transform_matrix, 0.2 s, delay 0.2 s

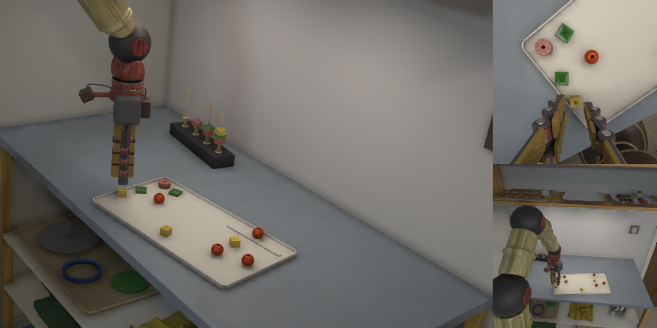R 538 101 59, 0 0 -100, -24 -97 0, 27. Base. Camera 134 -1196 691, 43 81 -40, 90 -42 12
matrix: 0.971 -0.241 0.000 0.538 -0.241 -0.971 0.000 0.101 0.000 0.000 -1.000 0.059; gripper: 0.027
base: 0.000 0.000 0.000

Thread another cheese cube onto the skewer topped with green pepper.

matrix: 0.969 -0.245 0.007 0.537 -0.245 -0.969 -0.001 0.101 0.007 -0.001 -1.000 0.034
